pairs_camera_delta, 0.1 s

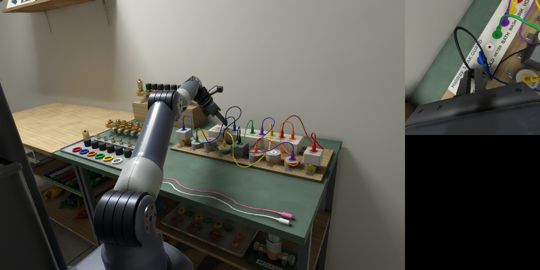R 100 -65 1222, 64 65 40, 21 35 -91, 12. Base. Camera 1362, -8 -93 -37

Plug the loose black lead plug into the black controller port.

position x=+1 y=+2 z=+2 grip=-11
